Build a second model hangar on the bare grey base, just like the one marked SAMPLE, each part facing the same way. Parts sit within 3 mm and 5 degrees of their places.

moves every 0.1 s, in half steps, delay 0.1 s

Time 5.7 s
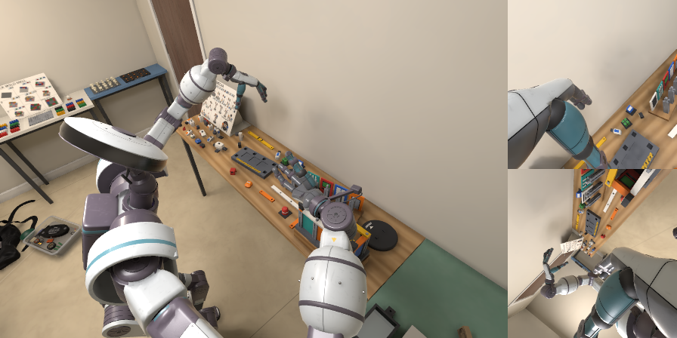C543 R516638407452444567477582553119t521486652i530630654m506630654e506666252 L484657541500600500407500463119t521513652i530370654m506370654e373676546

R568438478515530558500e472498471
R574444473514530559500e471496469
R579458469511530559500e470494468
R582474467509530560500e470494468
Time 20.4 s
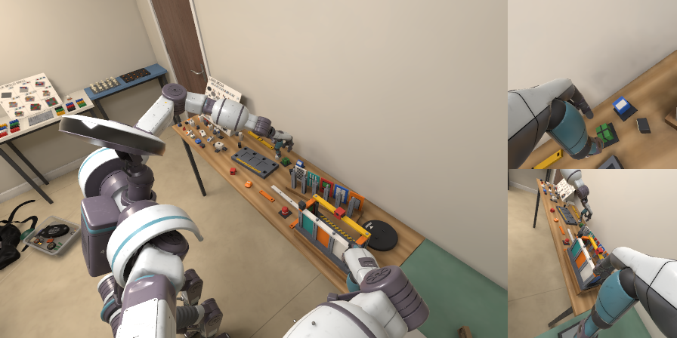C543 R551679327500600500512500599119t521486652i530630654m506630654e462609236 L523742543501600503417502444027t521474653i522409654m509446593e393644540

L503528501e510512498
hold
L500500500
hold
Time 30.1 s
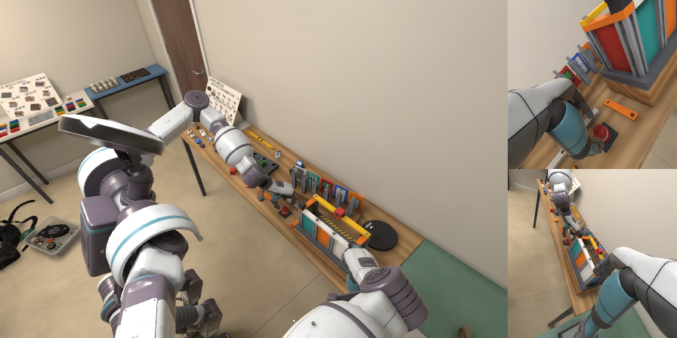C543 R551679327500600500512500599119t521486652i530630654m506630654e462609236 L517749453504600503403504477027t521474653i522409655m509446593e421652528

L502536499e507520497
L499524498
hold
hold
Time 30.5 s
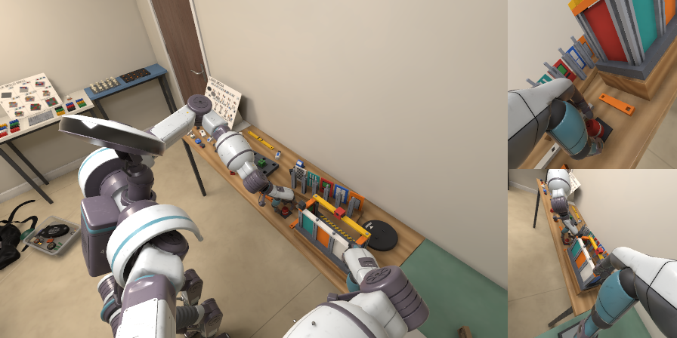C543 R551679327500600500512500599119t521486652i530630654m506630654e462609236 L517756452503600503403504477027t521474653i522409655m509446593e422655528

hold
Lt500499500i500502500
Lt500496500i500505500
Li500505500
Lt500496500i501505500
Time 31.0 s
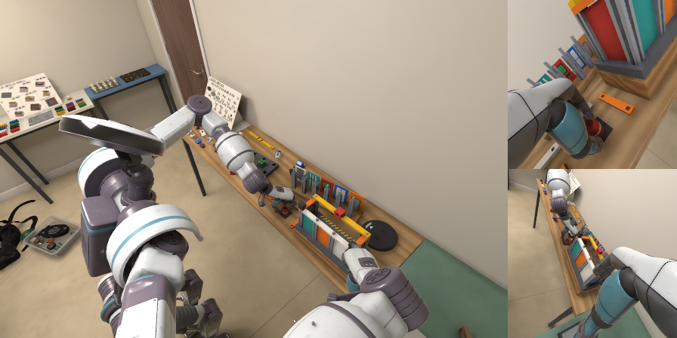C543 R551679327500600500512500599119t521486652i530630654m506630654e462609236 L517756452504600503403504477023t521472653i522412655m509446593e422655528

Lt500497500i501505500
Lt500497500i501505500
Lt500497500i500505500
Lt500497500i500505500
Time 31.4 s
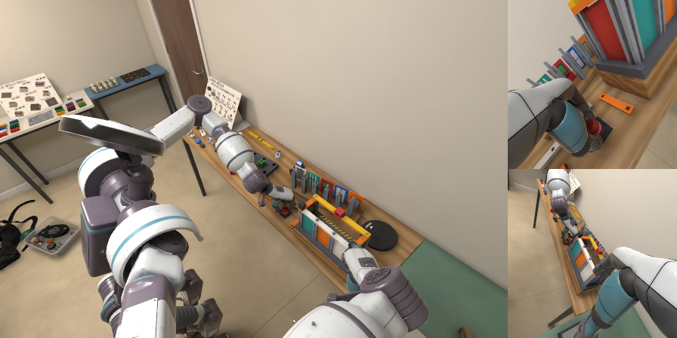C543 R551679327500600500512500599119t521486652i530630654m506630654e462609236 L517756452504600503403504477016t521468653i523418655m509446593e422655528

Lt500501500i500501500
Lt500497500i500504499m500500499
Lt500493499i501507498m500500496
Lt501491498i502509498
L501496502i501508498m500500496
L500474504t501490498i501510498m500500496
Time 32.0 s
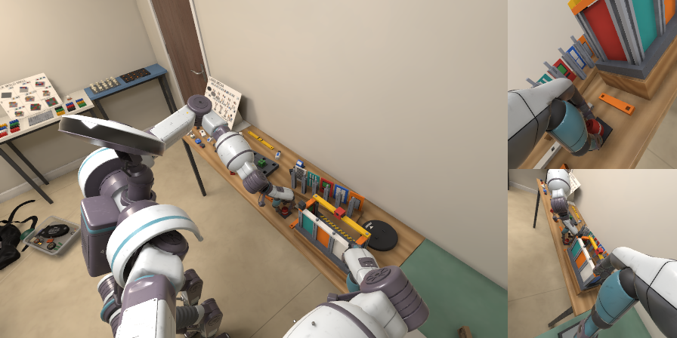C543 R551679327500600500512500599119t521486652i530630654m506630654e462609236 L517756452504600503403504477014t521467653i523420655m509446590e422655528

L496450511m500500496e484462509
L483442531m500500496e464452518
L472450556500498500500m500500496e437456532
L463468580e418468538
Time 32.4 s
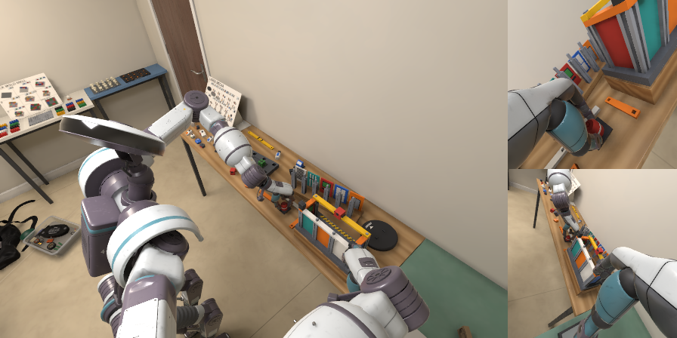C543 R551679327500600500512500599119t521486652i530630654m506630654e462609236 L515747456504600503403505477014t521467653i523420655m509445585e418649530

L458484593499498503500m500500496e411478537
L455492596499498503500e408482534
L456492595500496500500e408486529
L456494594500496500500m500499498e408490525
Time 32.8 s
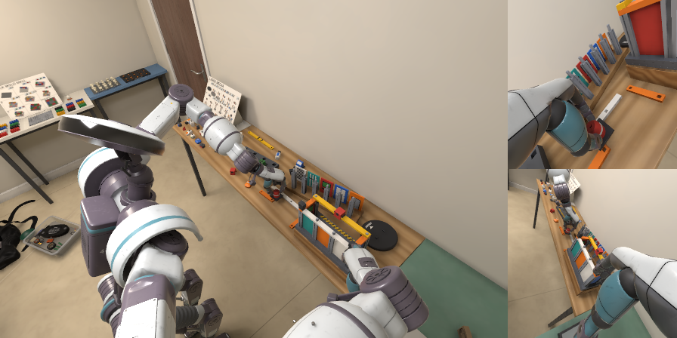C543 R551679328500600500512500599119t521486652i530630654m506630654e462609236 L505742477503600503403504475014t521467653i523420655m509445580e394643539

L456492594e408486520
L456494595501498502500e410484518
L456494595501496502500e414488513
Re500498500 L456492595e414490509
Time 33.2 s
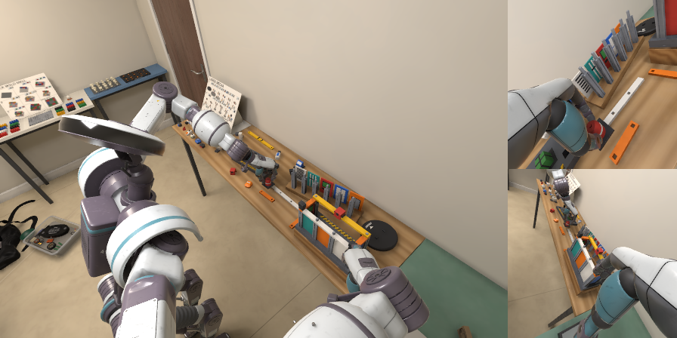C543 R551679327500600500512500599119t521486652i530630654m506630654e462610237 L496741497503600503404504473014t521467653i523420655m509444578e375640543

L456492594e407510508
L459488596500498500500e410514504
L452502595499496503500e418516501
Re500500500 L458492595500496500500e425504498
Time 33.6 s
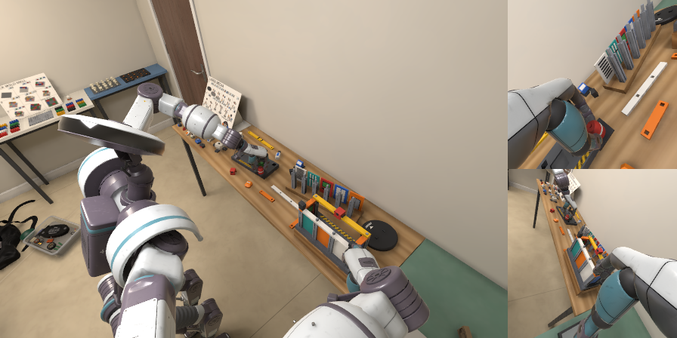C543 R551679327500600500512500599119t521486652i530630654m506630654e462609236 L487740515502600503404503472014t521467653i523420655m509444578e360642544

L458492595e424514496
L454498594501496502500
L457488597
L456494595500498500500
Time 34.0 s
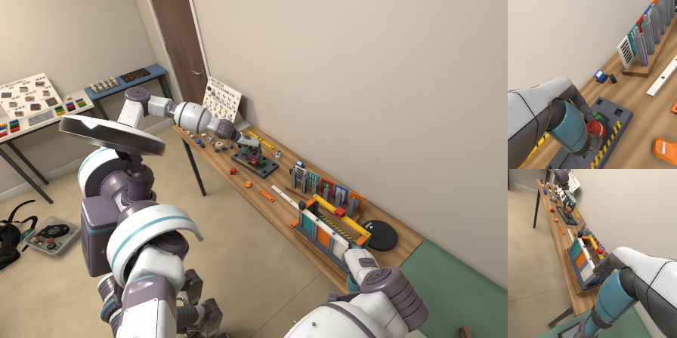C543 R551679327500600500512500599119t521486652i530630654m506630654e462609236 L477738538502600503405503469014t521467653i523420655m509444578e341645543

L458498593500498500500e457498492
L463512581500496500500e466506493
L472530565e474526496
L481544541
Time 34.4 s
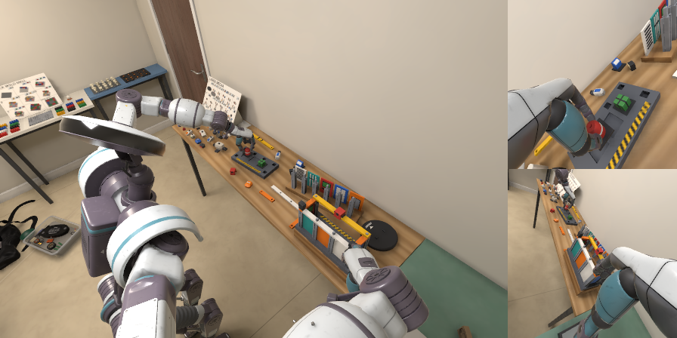C543 R551679327500600500512500599119t521486652i530630654m506630654e462608236 L468739557502600503405503468014t521467653i523420655m509444578e334647541

L489552520
L499528507
hold
L501498497
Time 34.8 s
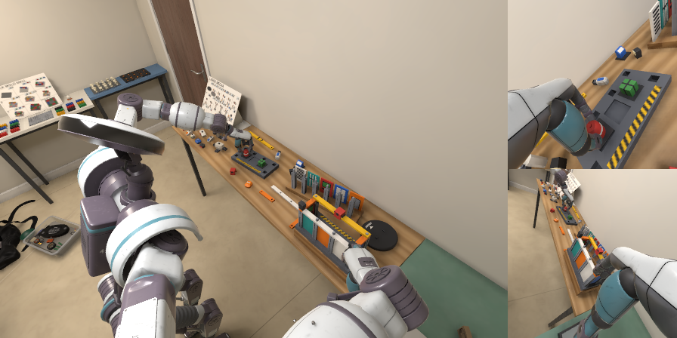C543 R551679328500600500512500599119t521486652i530630654m506630654e462609236 L466747561502600503405502468014t521467653i523420655m509444578e334650542

hold
hold
hold
L500500500505498502500
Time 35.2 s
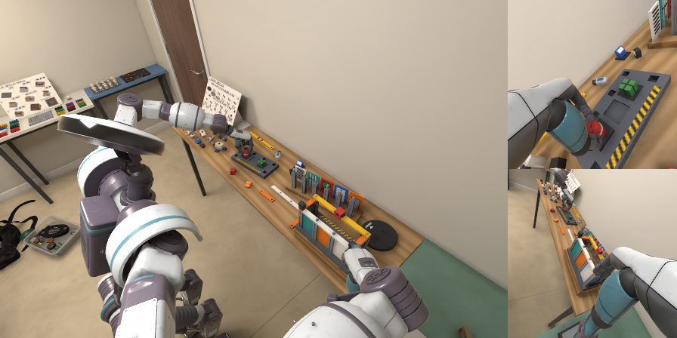C543 R551679327500600500512500599119t521486652i530630654m506630654e462609236 L466747561502600503405503467014t521467653i523420655m509444578e334650542

L500498500511498504500
L501496497512496503500
L500498500510496502500
L500504500505498502500
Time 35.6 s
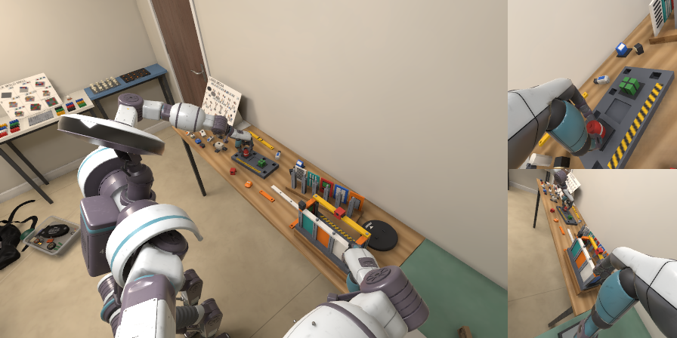C543 R551679327500600500512500599119t521486652i530630654m506630654e462609236 L466746561500600510406503465014t521467653i523420655m509444578e335650542

L500508500
L501508497
hold
L499502494
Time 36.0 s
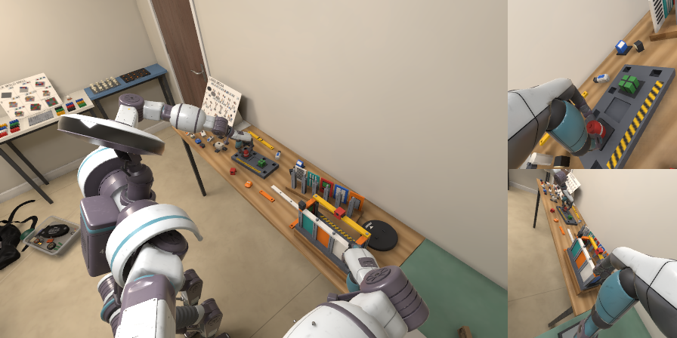C543 R551679327500600500512500599119t521486652i530630654m506630654e462609236 L466748561499599511406503465015t521467653i523420655m509444578e335651542

L499500494
L499504498494500501500
L500506504487500501500
L500508509485500500500
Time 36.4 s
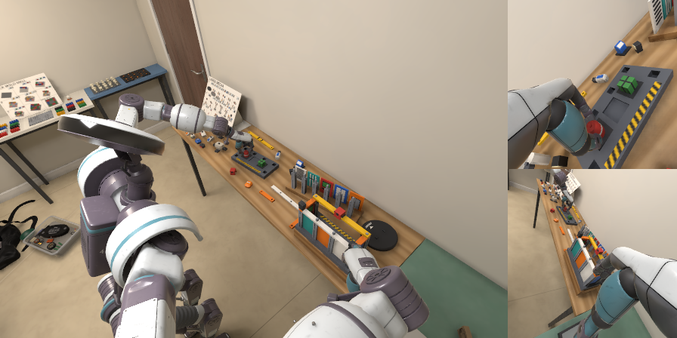C543 R551679327500600500512500599119t521486652i530630654m506630654e462609236 L466748560499600508406502465014t521467653i523420655m509444578e335651542

L500508509487500499500
L501506506491500500500
L500504504496500500500
hold
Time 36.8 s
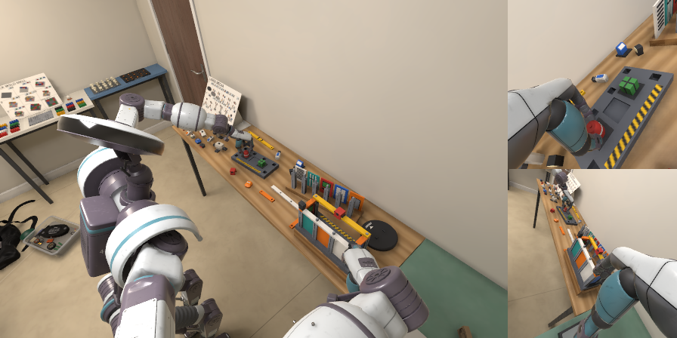C543 R551679327500600500512500599119t521486652i530630654m506630654e462609236 L466749561499600500406499465015t521467653i523421655m509444578e336651542

hold
Lt500493498i501507498
Lt500498500i500502500
Lt500499500i500499500
Lt501500500
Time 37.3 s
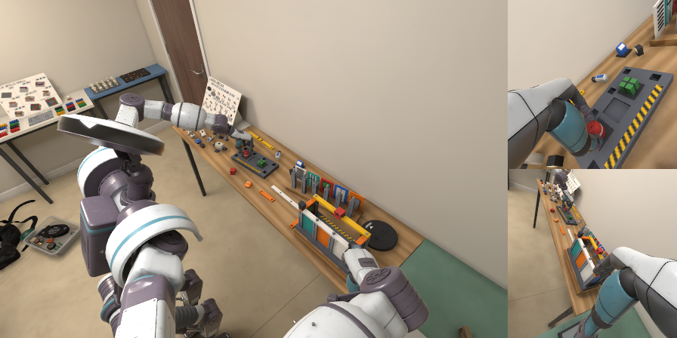C543 R551679327500600500512500599119t521486652i530630654m506630654e462609236 L466749561499600500406499465016t521469653i523420655m509444578e336651542

L500504500t500500499i500499500
Lt500501500i500499500
Lt500503500i500497500
Lt500507500i499492499m500501504
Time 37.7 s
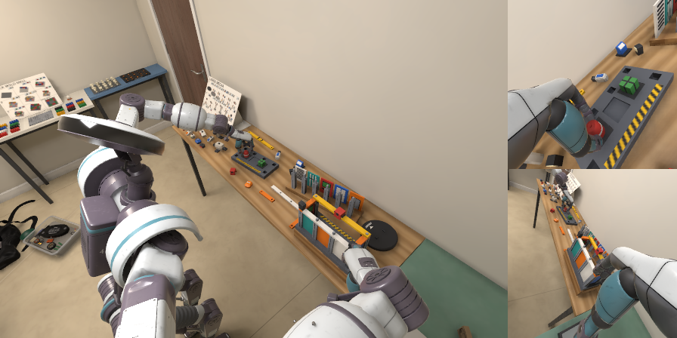C543 R551679327500600500512500599119t521486652i530630654m506630654e462609236 L466749561499600500406499465018t522470653i523418655m509444578e336651542

Lt500507500i499491500m500501507
Lt500504500m500499509
Lt500499500m500500508
Lt500499500m500500507
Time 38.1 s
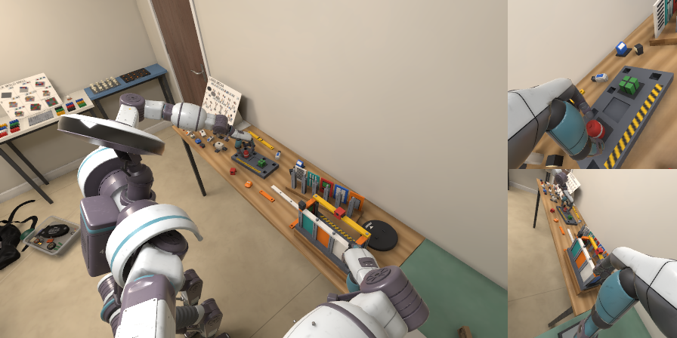C543 R551679327500600500512500599119t521486652i530630654m506630654e462609236 L466749561499600500406499465029t521476653i522409655m509445586e336651542

L500496500t500499500
L500472500m499500503e497486499
L505448498e490478498
L530440489502496499500m500500501e512478502
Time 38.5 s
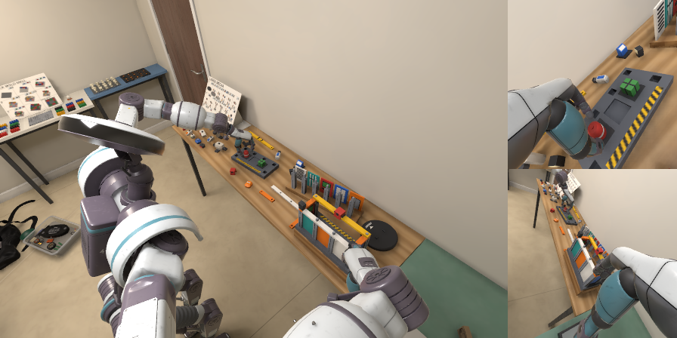C543 R551679328500600500512500599119t521486652i530630654m506630654e462609236 L466744561499600500406499465028t522475653i522409655m508445593e335648542

L558452479502490499500e547482508
L585476470500486500500e577488512
L599498466500484500500e599492511
L607504464502482499500
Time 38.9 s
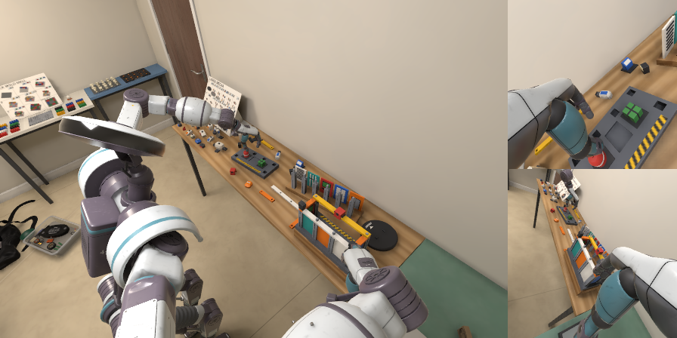C543 R551679327500600500512500599119t521486652i530630654m506630654e462609237 L480738556500600500409500458028t522475653i522409655m509445593e344646543

L607504464504482498500
L603512462504482498500e613510499
L604504463504482498500e611508493
L604504463504482498500e616506486
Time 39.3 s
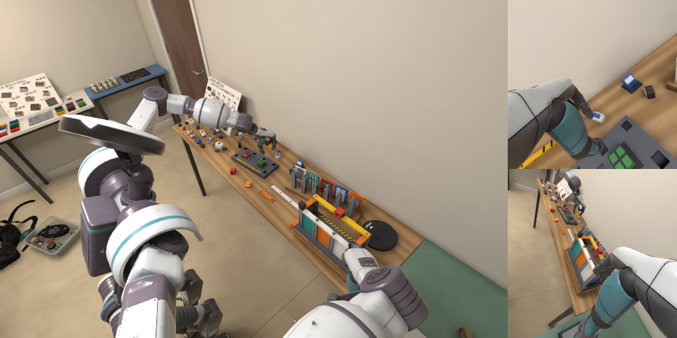C543 R551679327500600500512500599119t521486652i530630654m506630654e462609236 L502739549500600501416501446028t522475653i522409655m509445593e368646544

L606506463503482497500e614508481
L606508463503482497500e613512475
L605506465504482498500e613514468
L605506465504482498500e612514462
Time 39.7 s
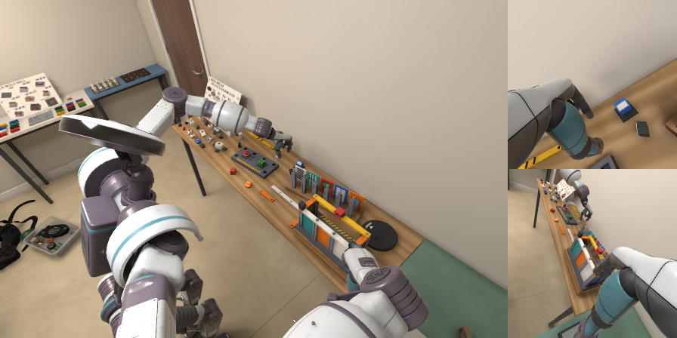C543 R551679327500600500512500599119t521486652i530630654m506630654e462609236 L528740540502600503425503434028t522475653i522409655m509445593e398648538

L597514467504484498500e604516459
L569526474504488498500
L537536486
L514528496501498497500
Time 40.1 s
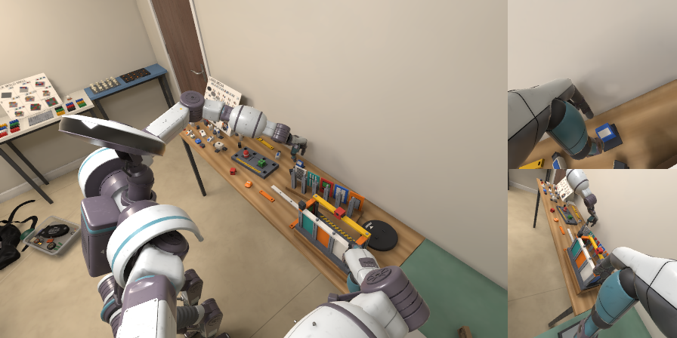C543 R552679327500600500512500599119t521486652i530630654m506630654e462609236 L543745534501600504431504428028t522475653i522409655m509445593e415653531

L503510501
hold
hold
hold
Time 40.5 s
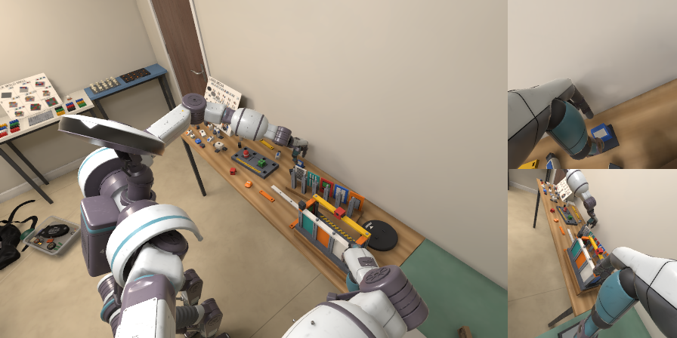C543 R551679327500600500512500599119t521486652i530630654m506630654e462609236 L544746534503600504431505427028t522475653i522409655m509445593e416654531

hold
L501500502
L501500502
hold
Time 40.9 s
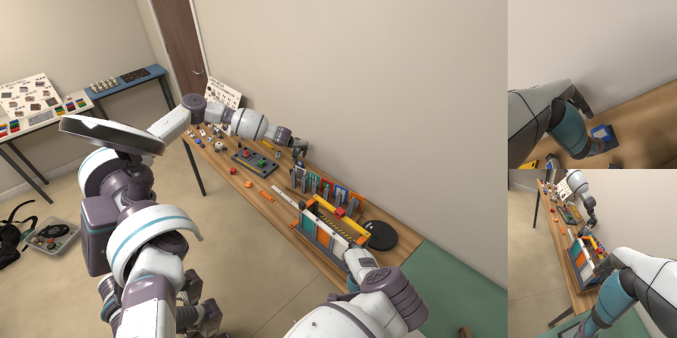C543 R551679327500600500512500599119t521486652i530630654m506630654e462609236 L544746534503600504431505427028t522475653i522409655m509445593e416654531

hold
L502522499t500498500i500503500
L499542498501498502500t500495500i500505500
L497552499e512524493
L500546500i501505499m500500499e510518493
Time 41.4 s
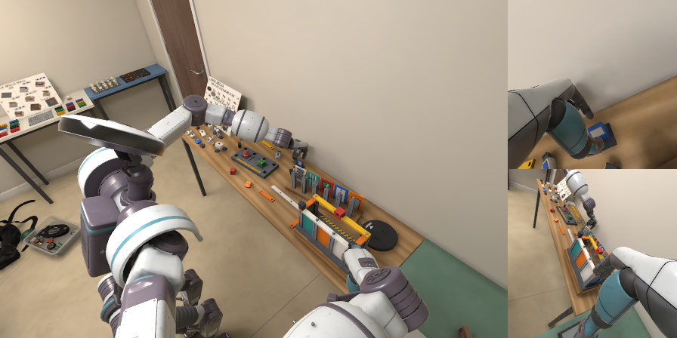C543 R551679327500600500512500599119t521486652i530630654m506630654e462609236 L544751534502600504432504427024t522473653i522412655m509445593e417657530

L500528500t499500500i500501500m499500500
Lt500499500
L500498500t500499500m500500501
hold
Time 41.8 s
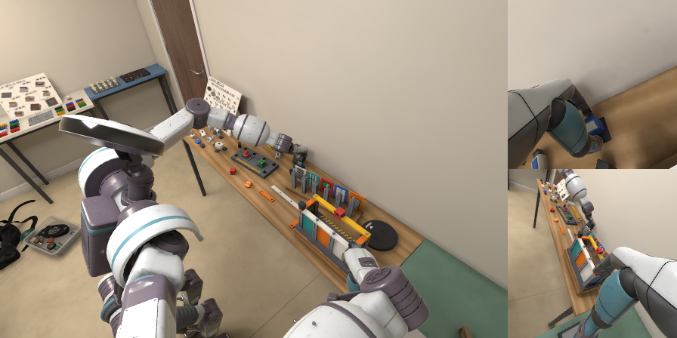C543 R551679327500600500512500599119t521486652i530630654m506630654e462609236 L544757534502600505432505427020t521471653i523414655m508445593e418660530

Lt500499500i500503500
Lt500495500i501506500
Li501507500
Lt500501500i501506500
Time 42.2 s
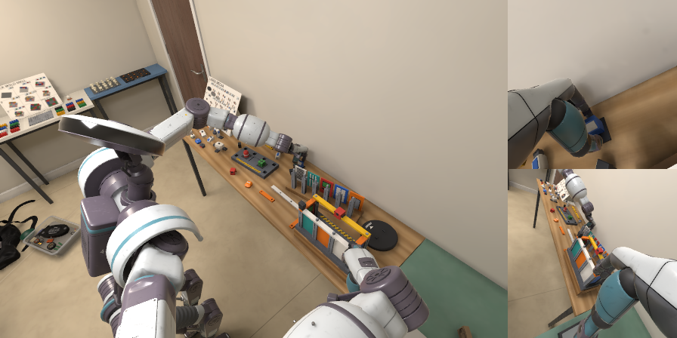C543 R551679327500600500512500599119t521486652i530630654m506630654e462609236 L544757534502600505432505427015t522467653i523418655m509446593e418660530

Lt500503500i501506500
Lt500498499i500503499
Lt500492499i500505498m500500498
Li500505498m500501496
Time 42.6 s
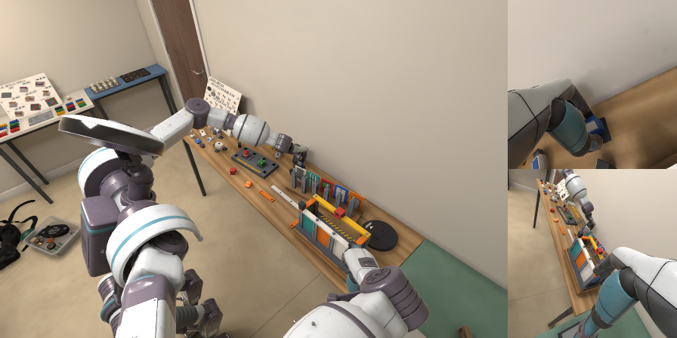C543 R551679327500600500512500599119t521486652i530630654m506630654e462609236 L544757534502600505432505427013t521468653i524423655m509445593e418660530

L500496500
L496474502t501495499m500500496
L488448503t501494499i501505499m500500496
L461438510500498500500t501493499i501506499m500500496e459460522
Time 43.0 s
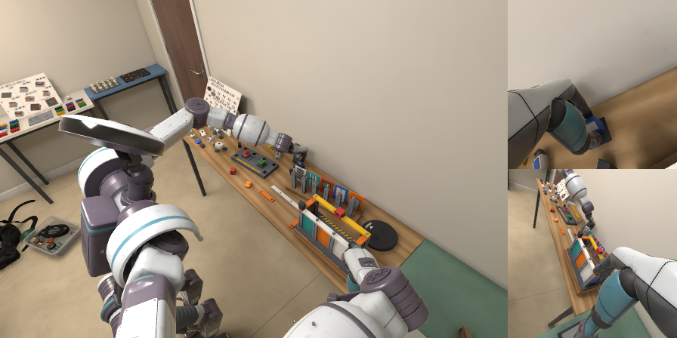C543 R552679327500600500512500599119t521486652i530630654m506630654e462609236 L543753534502600505432505427008t521464653i524425654m509446588e416657531

L431446517t500492498i501508498m500500496e433456531
L409462522500498500500t500492498i501509498m500500496e418468536
L396480526t500491498m500500496e407480536
L389490526499496503500t501491498m500500496e399486533
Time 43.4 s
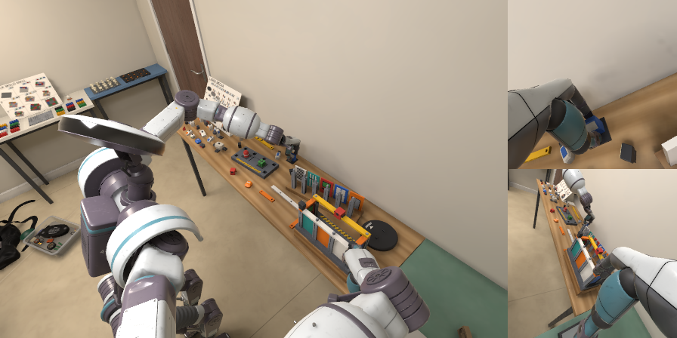C543 R551679327500600500512500599119t521486652i530630654m506630654e462609236 L528743538502600505433506426007t521463653i524425655m509446583e399650538

L392488527m500499497e396488528
L394486527498498501500e392486523
L391490526498498501500e394488518
L391490526
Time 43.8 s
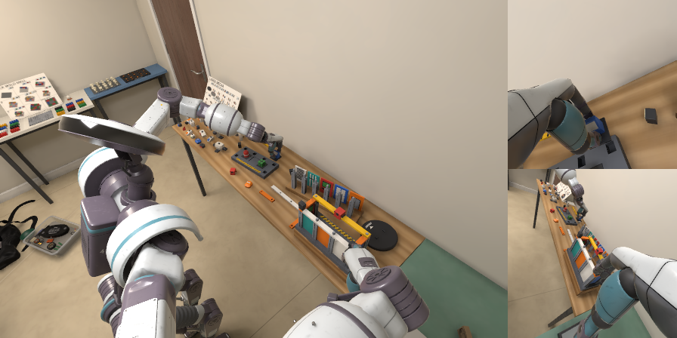C543 R551679327500600500512500599119t521486652i530630654m506630654e462609236 L508741543502600505434506425007t521463653i524426655m509445580e382648542

L394492527499498503500
L404506525499496503500
L419524520e426512500
L449542513e462514499
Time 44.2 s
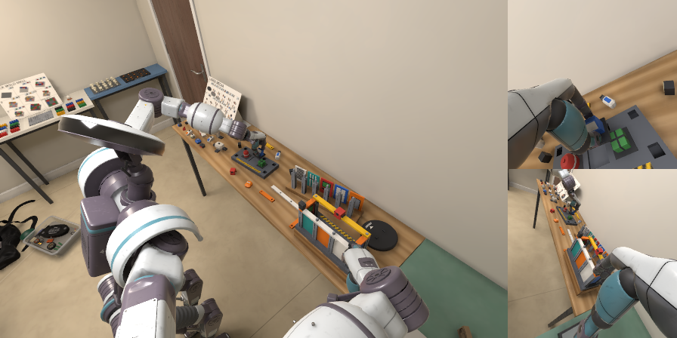C543 R551679327500600500512500599119t521486652i530630654m506630654e462609236 L485740548502600505436505423008t521463653i524426655m509445579e359648544

L477548508e489514500
L494534502
L500510500
hold
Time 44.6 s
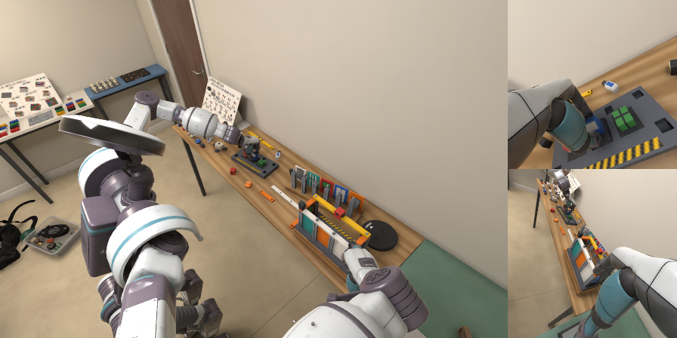C543 R551679327500600500512500599119t521486652i530630654m506630654e462609236 L478748550501600505436504423008t521463653i524426655m509445579e354651544

L497500499
hold
hold
L500502500506498499500
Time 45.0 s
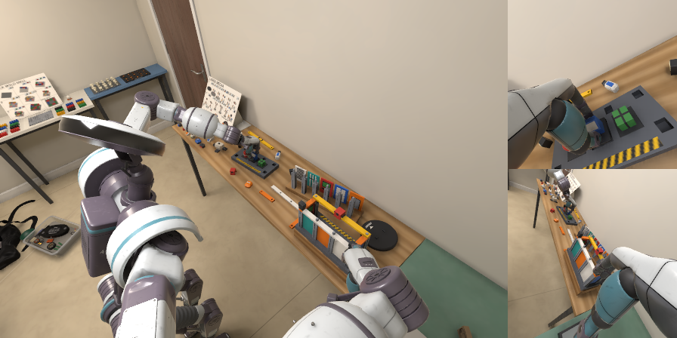C543 R551679327500600500512500599119t521486652i530630654m506630654e462609236 L478748550501600505436504423008t521463653i524426655m509445579e354651544

L500504500513498499500
L499504498513498499500
L499504498510498498500
L500506500507498497500
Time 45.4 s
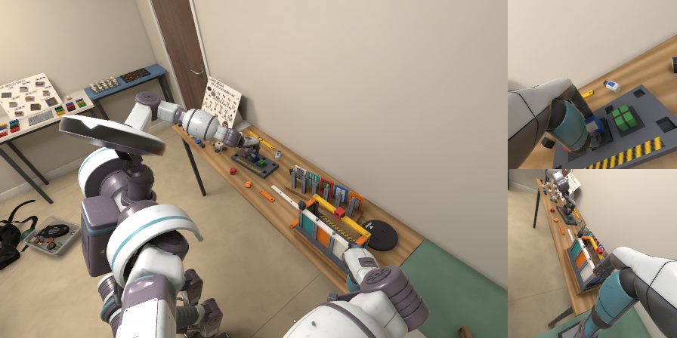C543 R551679327500600500512500599119t521486652i530630654m506630654e462609236 L478749550502599511437510423008t521463653i524426655m509445579e355652544

L500510500
hold
L500504496
L501502493
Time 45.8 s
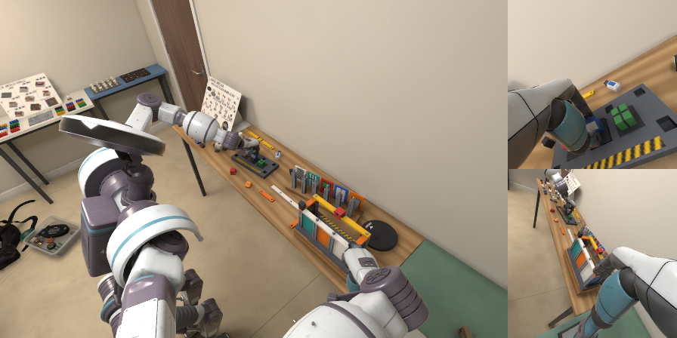C543 R551679327500600500512500599119t521486652i530630654m506630654e462609236 L478750550503599515438513423008t521463653i524426655m509445579e356654544

L500502491498500501500
L499504498494500501500
L499506503487500501500
L498508505485500500500t502493499m500499499
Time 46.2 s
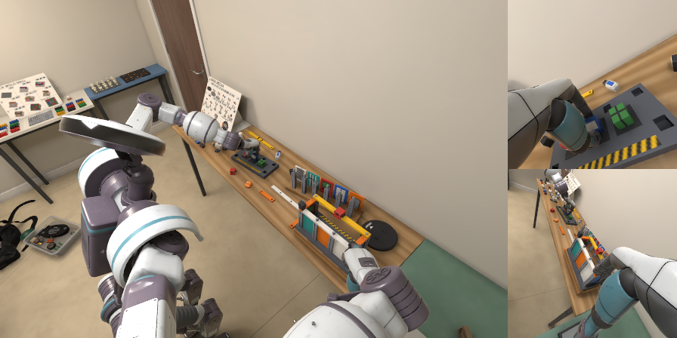C543 R551679327500600500512500599119t521486652i530630654m506630654e462609236 L478751550502599512438511422007t521462653i524425655m509445579e355654544

L501506506485500500500
L500504504491500500500
hold
hold
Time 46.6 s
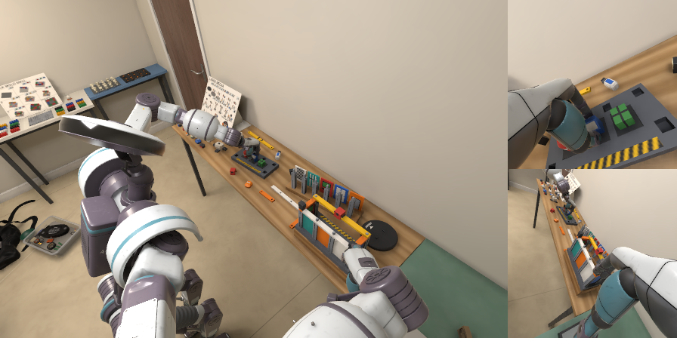C543 R551679327500600500512500599119t521486652i530630654m506630654e462609236 L478752550502600503438504422008t521462653i524425655m509444579e354653544

L500504500t501495499i501508498
Lt500498499i500503499
Lt500501500i500499500
hold
Lt500501500i500499500
Lt501502500i500499500
Lt501504500i500497500
Lt501508500i499492499m500502503
Lt501511501i499492500m500501504
